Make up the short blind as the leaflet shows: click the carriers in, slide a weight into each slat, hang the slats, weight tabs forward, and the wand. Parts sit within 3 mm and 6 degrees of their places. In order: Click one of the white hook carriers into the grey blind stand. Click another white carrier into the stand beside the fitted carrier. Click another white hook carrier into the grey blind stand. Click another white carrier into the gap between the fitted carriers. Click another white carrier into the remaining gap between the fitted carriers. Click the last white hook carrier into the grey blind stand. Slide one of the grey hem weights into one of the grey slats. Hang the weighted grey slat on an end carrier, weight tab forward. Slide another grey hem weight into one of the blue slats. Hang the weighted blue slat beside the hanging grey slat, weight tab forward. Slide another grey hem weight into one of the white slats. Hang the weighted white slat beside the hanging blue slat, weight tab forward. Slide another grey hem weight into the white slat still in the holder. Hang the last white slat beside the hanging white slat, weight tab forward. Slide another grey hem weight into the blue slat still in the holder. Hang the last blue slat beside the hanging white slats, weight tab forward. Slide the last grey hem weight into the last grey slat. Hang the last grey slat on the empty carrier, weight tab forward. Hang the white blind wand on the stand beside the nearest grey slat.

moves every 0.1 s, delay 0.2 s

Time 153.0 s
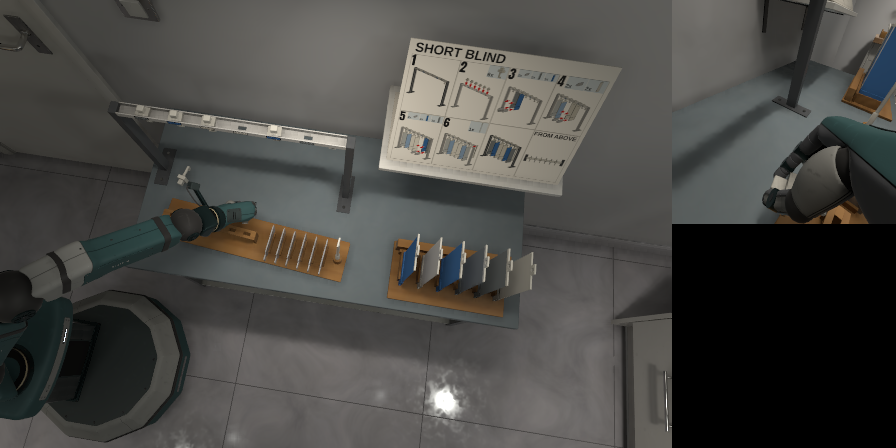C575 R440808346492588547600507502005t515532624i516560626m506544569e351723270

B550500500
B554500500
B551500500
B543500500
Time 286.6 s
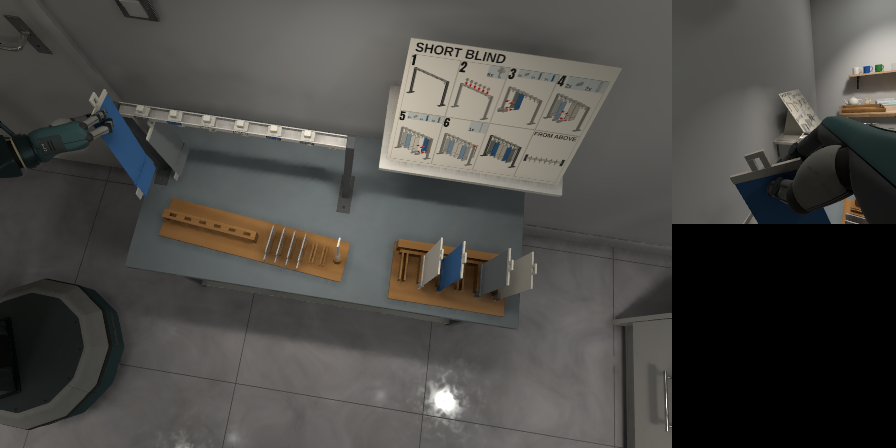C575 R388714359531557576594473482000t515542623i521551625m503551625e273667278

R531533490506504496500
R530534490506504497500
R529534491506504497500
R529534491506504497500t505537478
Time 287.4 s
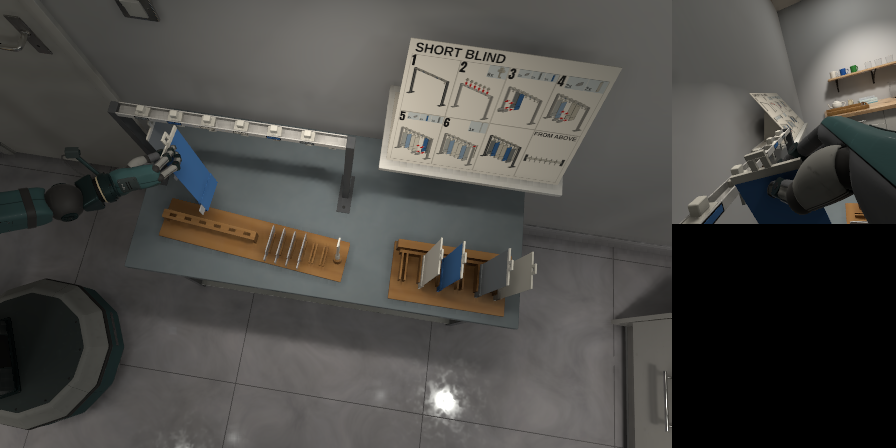C575 R414742353543542580590470467000t515542623i521551625m503551625e295693284

R506533519506500507500
R497526526506499509500
R491519526506498509500
R490512522505499507500
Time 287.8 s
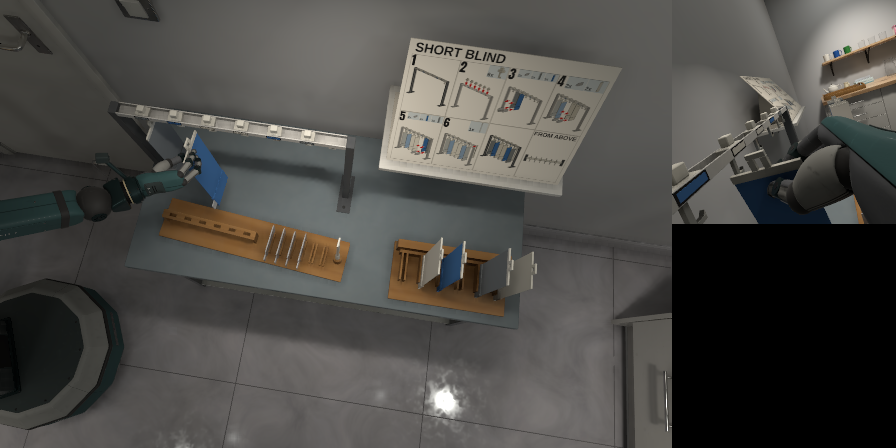C575 R417756361539538584592482465000t515542623i521551625m503551625e299707289

R492507515504499505500
R496503508502500503500
hold
hold
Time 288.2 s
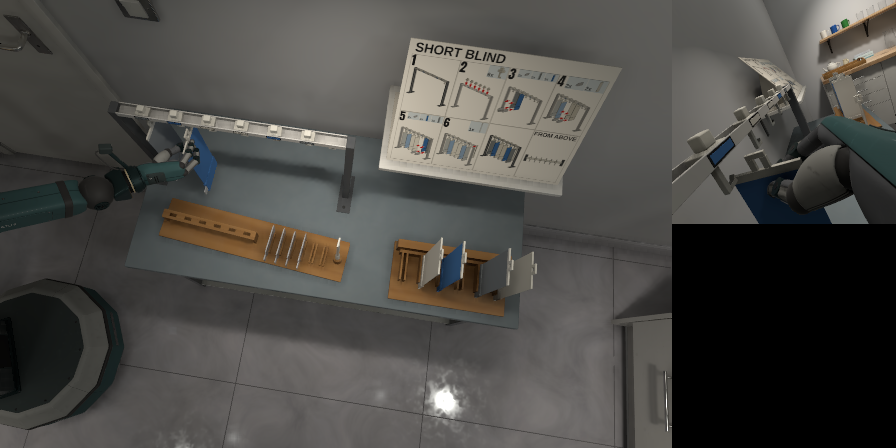C575 R413760368535537586594492466000t515542623i521551625m503551625e298709291

hold
R499500506500499500500
R499500512501499499500
R500500514501498498500
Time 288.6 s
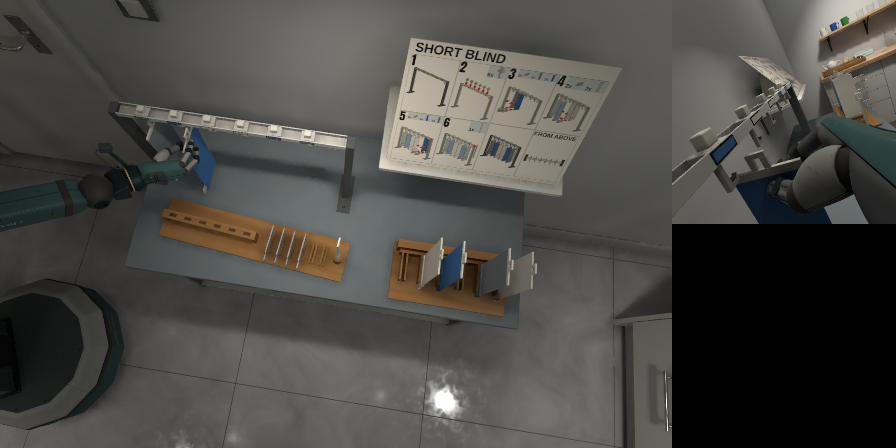C575 R413760369534537586594492466000t515542623i521551625m503551625e298710292

R500499512
R497500507501499499500
R495499503
R494499502501500500500
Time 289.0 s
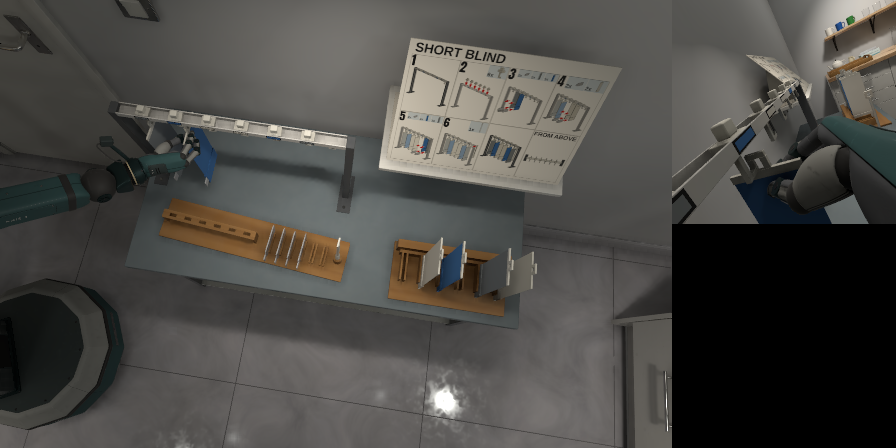C575 R413760374533535587594491468000t515542623i521551625m503551625e298713294

R494500501
R495501501
R496502501500500500500
R498504501
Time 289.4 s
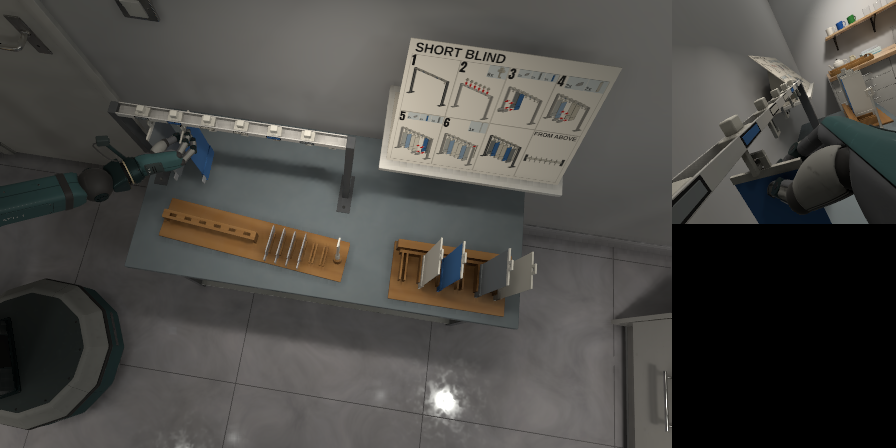C575 R410760374533534588594491468000t515542623i521551625m503551625e298711294

R499505500500500500500
hold
hold
hold
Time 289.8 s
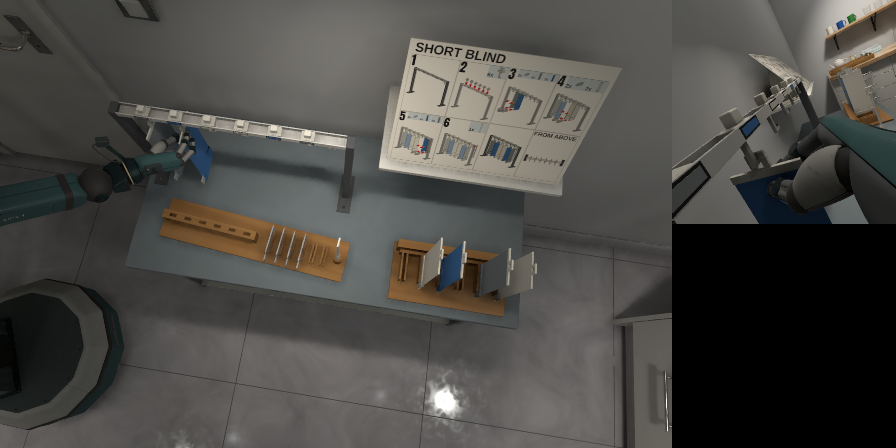C575 R410762375533534588594491468000t515542623i521551625m503551625e298712294

Rt502520491i499484492m501492495
Rt499500500i500499500m500499500
R500501500t500498500i501502500m500502500
Rt501497500i502504500m500504500
Rt500493500i501509500m500510500
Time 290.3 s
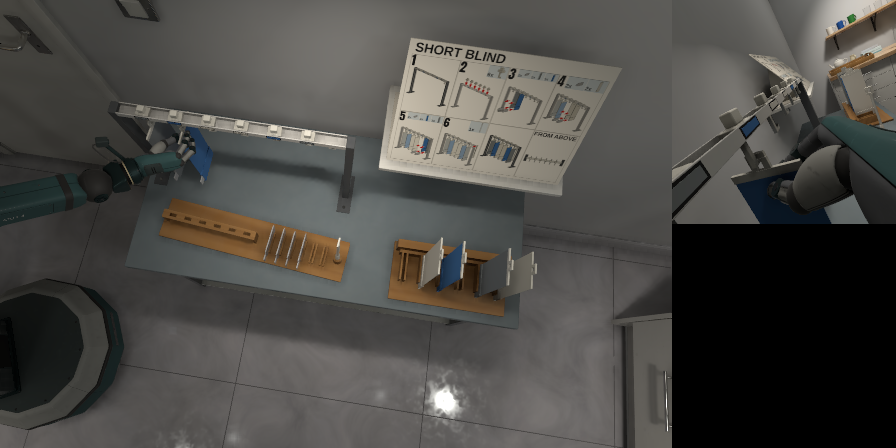C575 R410761375533534588594491468000t514540624i520552625m503552625e298712294

Rt500491500i500510499
Rt500494500i500506500
Rm501502500
R499499494t500500501
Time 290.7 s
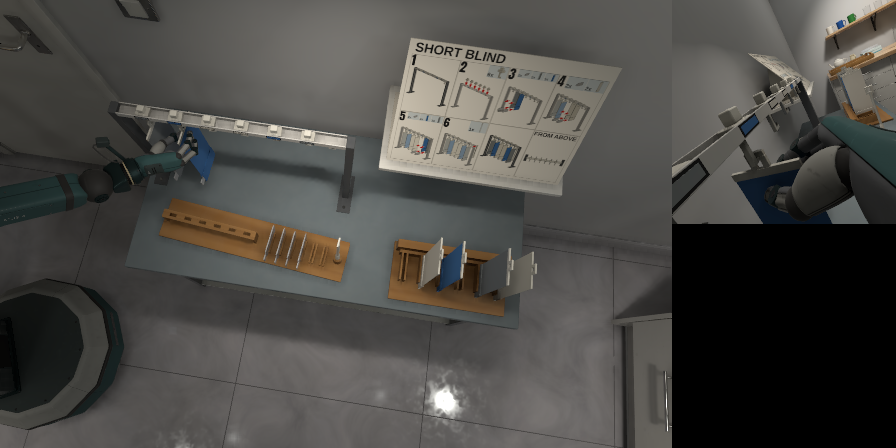C575 R410762375533534588594491468014t515533624i521561625m503561625e298712294

R497499484500502500500
R496499476500502500500
R495500473499503500500
R495500475
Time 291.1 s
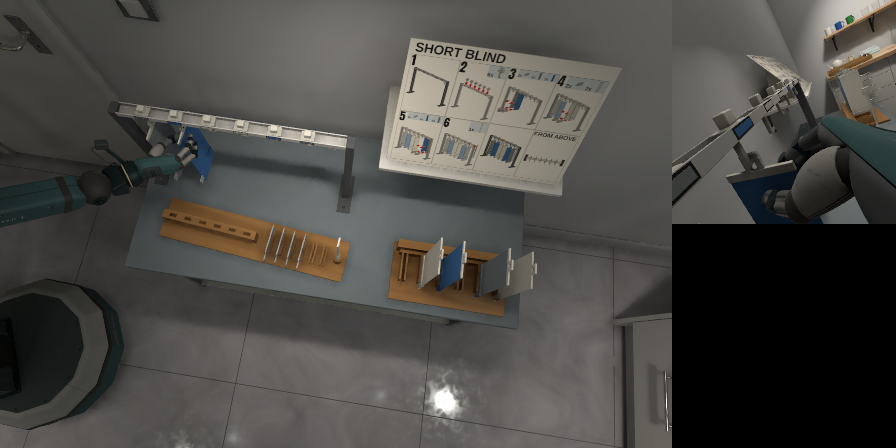C575 R409762372534534588594491467016t515531624i521562625m504562625e297709293

R496499479500502499500
R497499486
R499501493500501500500
hold
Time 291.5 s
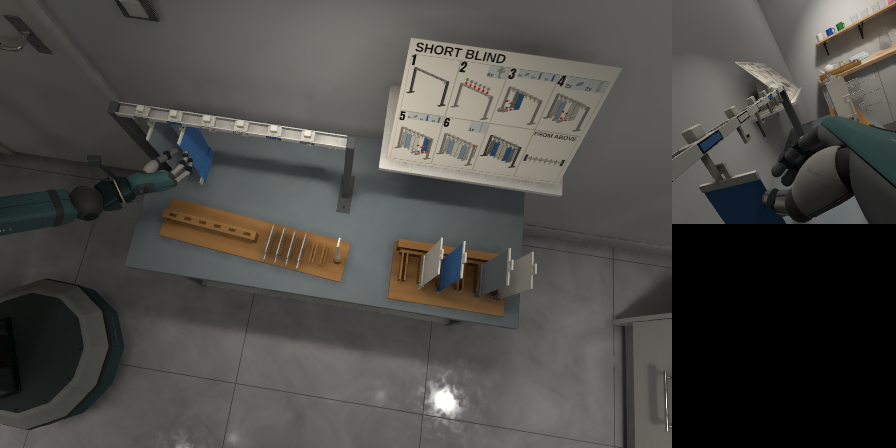C575 R407762360537534586593490464015t515532625i521562625m504562625e297701289

hold
hold
hold
hold
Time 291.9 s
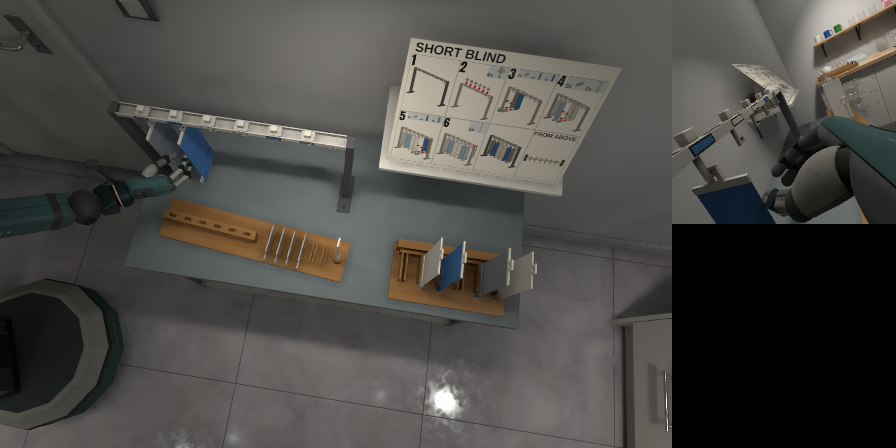C575 R407762359538534586593490463015t515532625i521562625m504562625e297701288

hold
B500500494
B500500482
R501500499 B500500466
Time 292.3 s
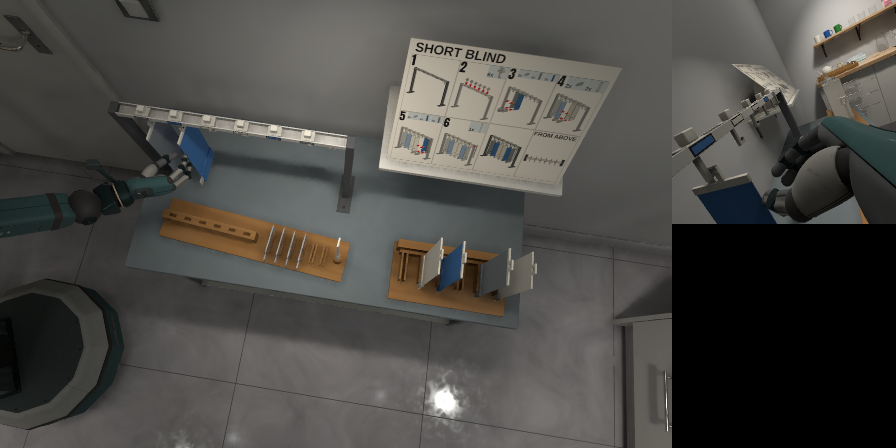C575 R407762359538534586593490463015t515532625i521562625m504562625e297701288

B500500451
R501500499 B500500440
R500499499 B500500432
B500500429
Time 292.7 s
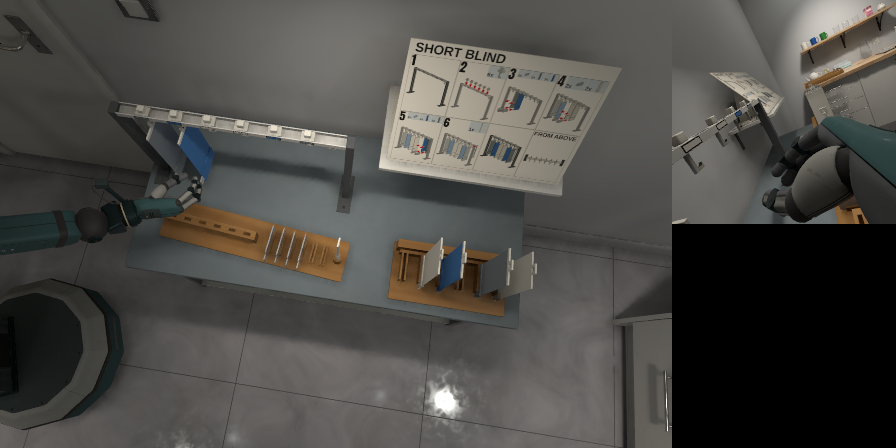C575 R419762336547534581588490453015t515532625i521562625m504562625e302701277

R500500499 B500500428
B500500431
B500500438
B500500449
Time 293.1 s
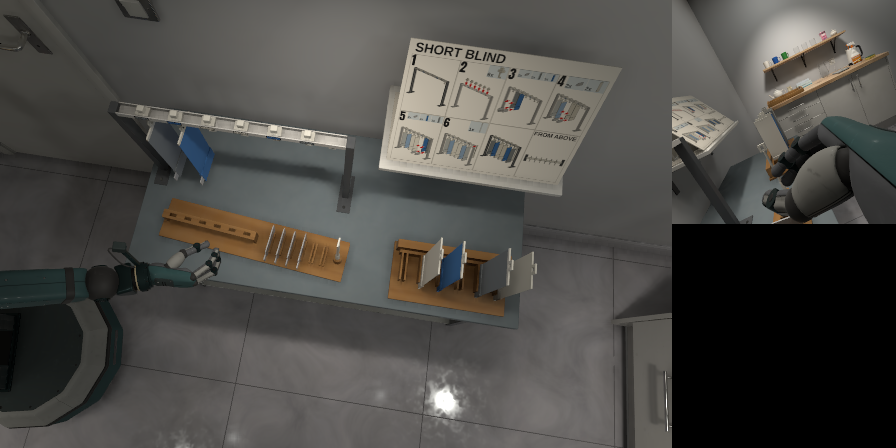C575 R432762297562534571577490438015t515532625i521562625m504562625e305701262

R499499501 B500500461
B500500476
R500500501 B501500490
R500500502 B506500499
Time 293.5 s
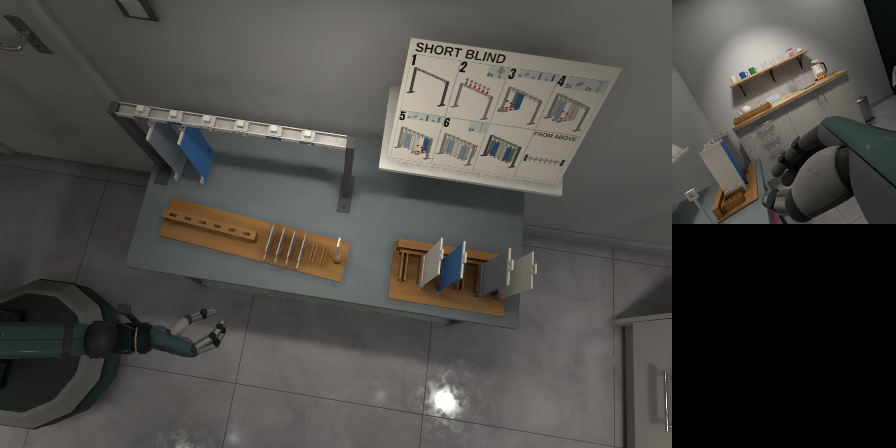C575 R438762261572534560567490426015t515532625i521562625m504562625e307700247

B516500502
B528500501
B538500500
B547500500
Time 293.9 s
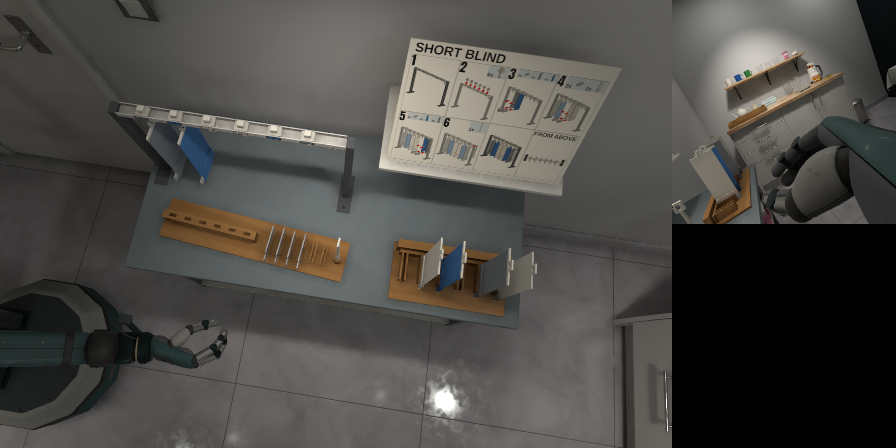C575 R440761258573534559566490425015t515532625i521562625m504562625e310700245

B554500500
B560500500
B564500500
B567500501
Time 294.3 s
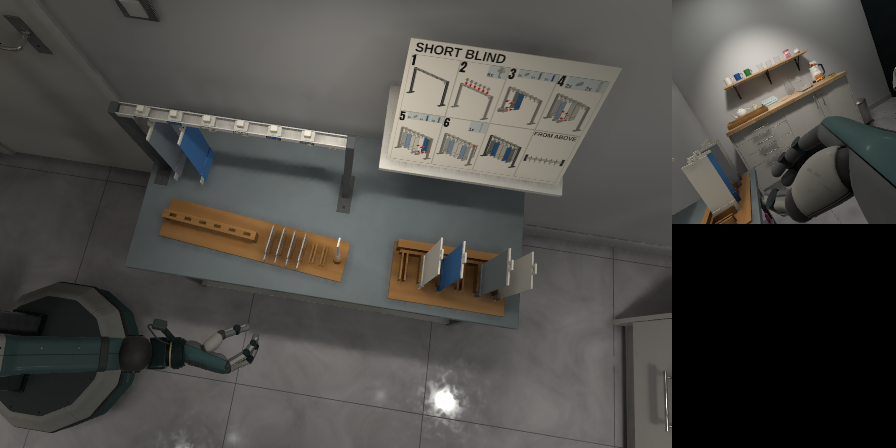C575 R459761255573534559566490425015t515532625i521562625m504562625e329700242

B567500501
B567500500
B564500500
B559500500
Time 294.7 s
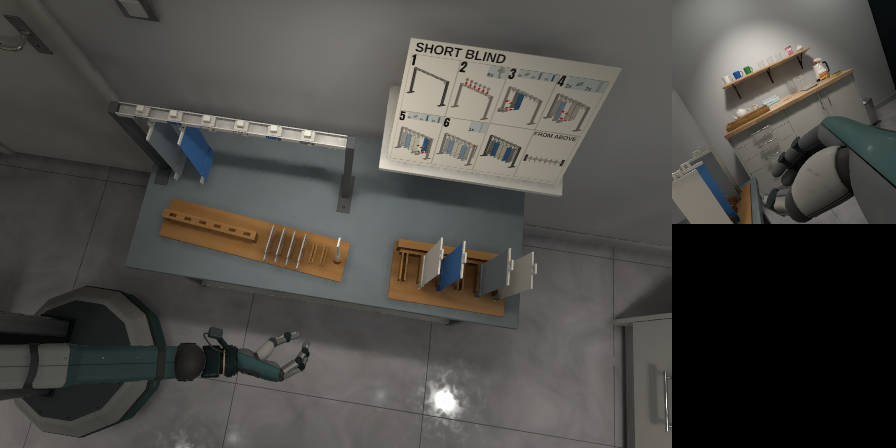C575 R491762251573534559566490425015t515532625i521562625m504562625e364700238

R499499500 B552500500
B544500500
B535500500
B525500500
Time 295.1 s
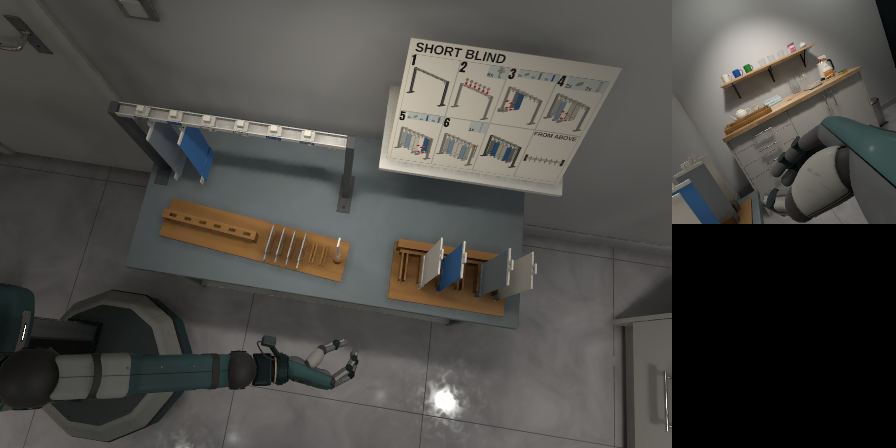C575 R513762247573534559566490425015t515532625i521562625m504562625e382701235

B514500500
hold
hold
hold
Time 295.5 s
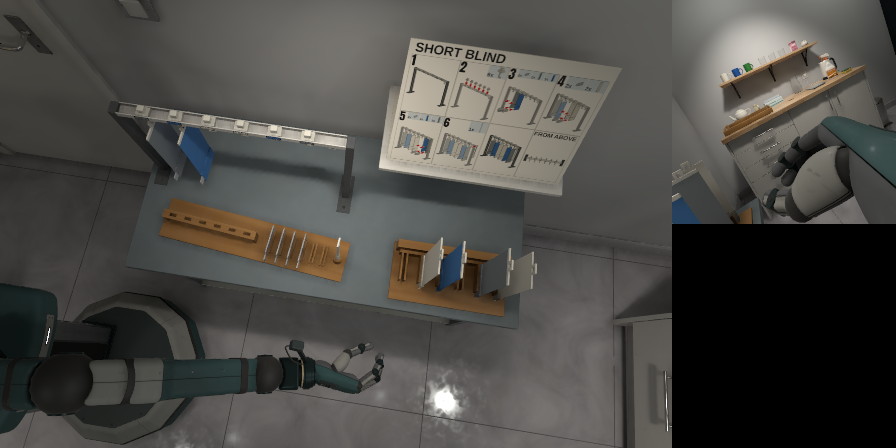C575 R525762246573534559566490425015t515532625i521562625m504562625e394701233

hold
hold
hold
R493506508498498502500
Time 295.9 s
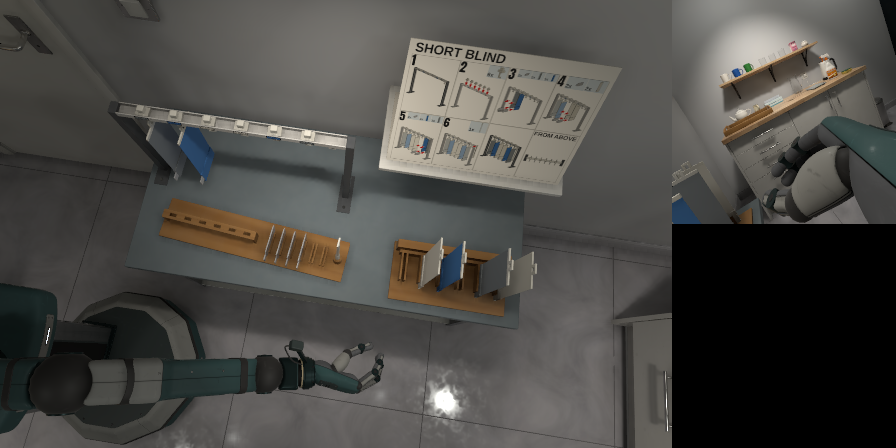C575 R524762246573534559566490425015t515532625i521562625m504562625e393701233

R487514517496497504500
R479521528493494506500
R472527536491492508500
R468531540490491510500
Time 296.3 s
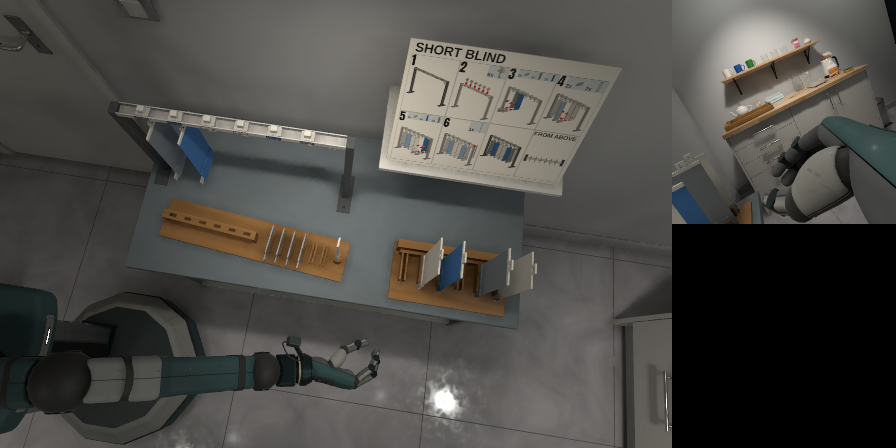C575 R520766250569539560568490428015t515532625i521562625m504562625e392698236

R467533543490490510500t500501499i500501500m500501500
R467534545489489510500t500501500i500499501m500500501
R466534546489488510500i500499500
R466535546489488510500m500499500
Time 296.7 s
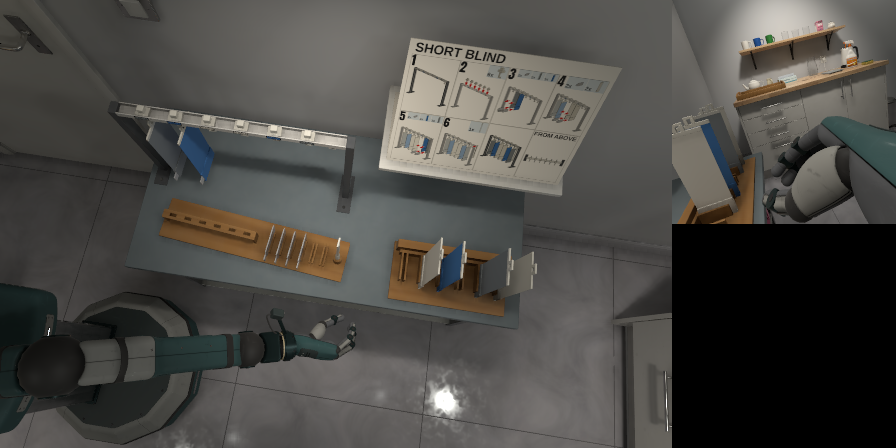C575 R508778265557555561578489438015t515532624i521562625m504562625e391695241

R466535545489487509500
R467534544489487508500t500499500
R468531543490487508500
R473527537491488507500
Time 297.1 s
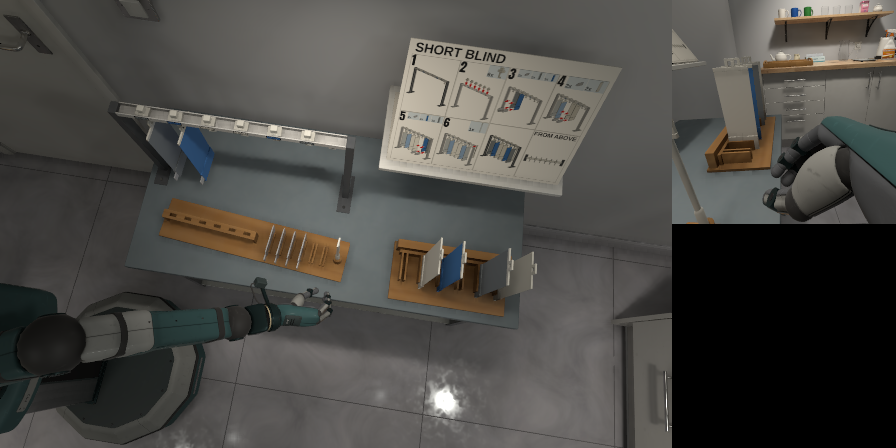C575 R492794283537571559589491455014t515533625i521561625m504562625e389696249

R478522530493490505500
R484516522495493504500
R489511516497495503500
R494505509498497501500
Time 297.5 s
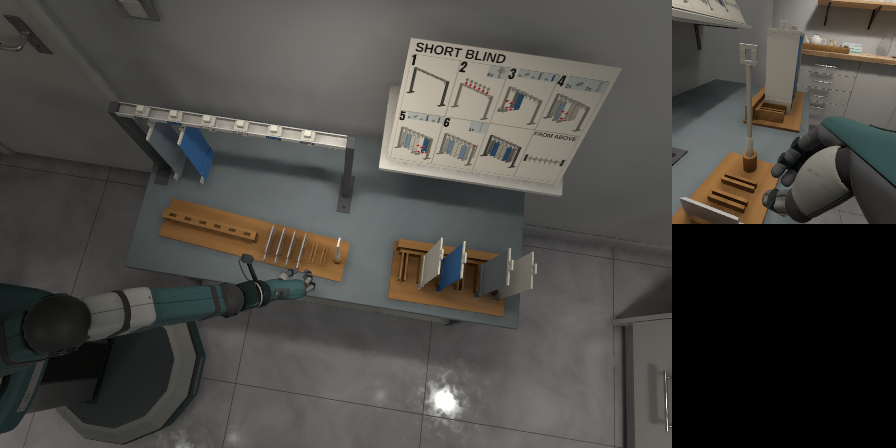C575 R479807299519582553596495473015t515532624i521561625m504562625e388699258

hold
hold
hold
R501511503500500501500
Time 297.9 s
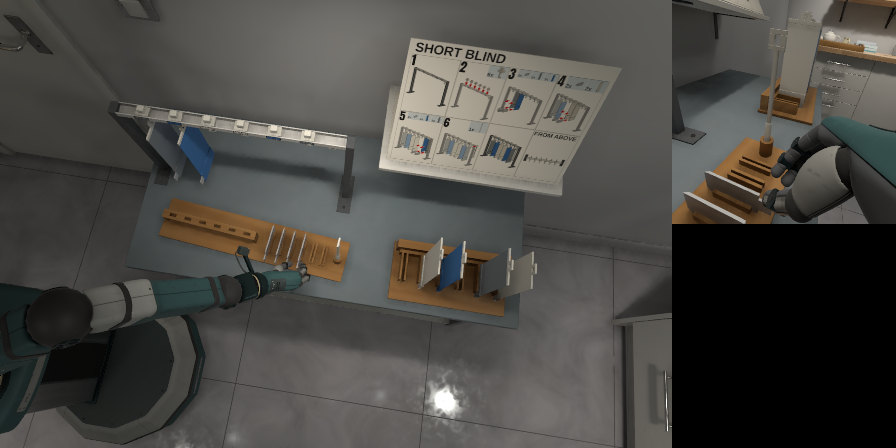C575 R476809302516584552597496477015t515532624i521561625m504562625e388699259

R502521505
R502523506
R501518505501500500500
R501515504
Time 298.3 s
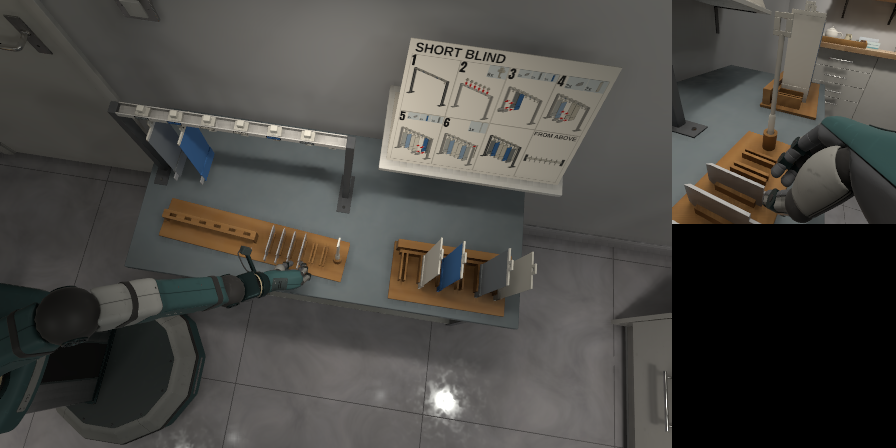C575 R477816304515584552597497477015t515532624i521561625m504562625e390705261

R501513503
R501508502
hold
hold
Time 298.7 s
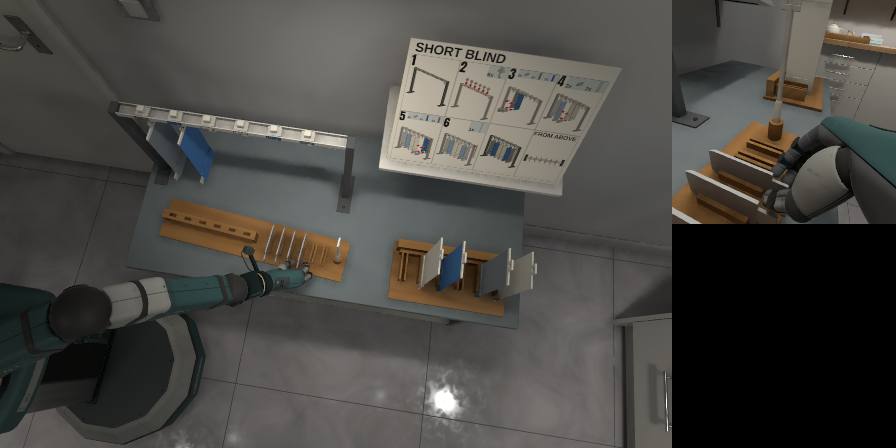C575 R477821306514584552597498477015t515532624i521561625m504562625e391710262

Rt500506500i500496500m500495500
hold
Ri500496500m500495500
Rt500505500i500496500m500495500
Rt500505500i500496500m500495500
